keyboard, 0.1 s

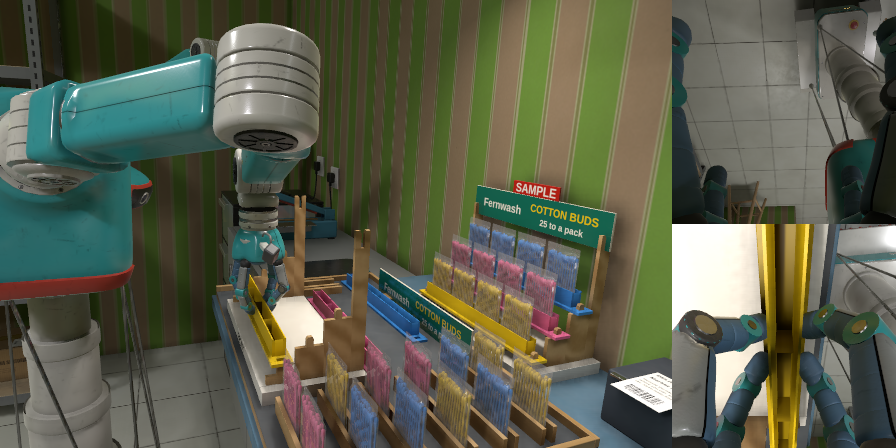R -115 284 697, 0 100 -1, -91 1 41, 25, tips 0 -19 122, 20 0 122, 0 19 122, -19 0 122. L -318 51 1184, 0 100 0, 90 0 -44, 126, tips 0 73 123, 73 0 123, 0 -73 123, -73 0 123. Base. Camera 372, 1 21 98, 100 -3 0

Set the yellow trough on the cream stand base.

R> a1 f1 x15
